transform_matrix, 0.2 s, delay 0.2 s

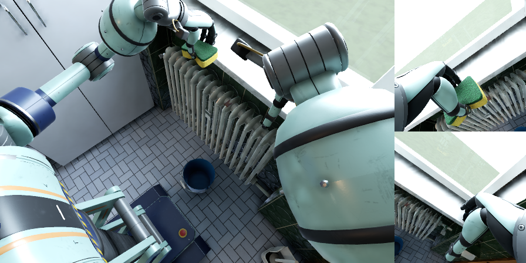R 570 -132 1195, 0 0 -100, 100 0 0, 96, tips 15 -12 123, 21 106 124, 4 106 125, -13 107 122. L 620 178 1112, 10 1 -99, -99 0 -10, 43, tips 16 -15 125, 21 -73 125, 4 -72 125, -13 -68 122. Camera 269 -204 1554, 31 36 -88, 75 -66 0
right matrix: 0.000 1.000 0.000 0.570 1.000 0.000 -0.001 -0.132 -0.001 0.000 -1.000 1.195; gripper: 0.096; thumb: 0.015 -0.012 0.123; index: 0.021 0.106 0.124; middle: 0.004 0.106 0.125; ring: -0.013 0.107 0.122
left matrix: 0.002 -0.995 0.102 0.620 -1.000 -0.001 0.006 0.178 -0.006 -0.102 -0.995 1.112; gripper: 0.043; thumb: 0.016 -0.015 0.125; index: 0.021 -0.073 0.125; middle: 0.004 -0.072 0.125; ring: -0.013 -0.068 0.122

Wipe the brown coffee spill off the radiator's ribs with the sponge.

right matrix: 0.000 1.000 0.000 0.570 1.000 0.000 -0.001 -0.132 -0.001 0.000 -1.000 1.162
left matrix: 0.002 -0.995 0.101 0.621 -1.000 -0.001 0.006 0.179 -0.006 -0.101 -0.995 1.080; gripper: 0.028; thumb: 0.015 -0.022 0.125; index: 0.021 -0.069 0.125; middle: 0.004 -0.070 0.125; ring: -0.013 -0.066 0.122
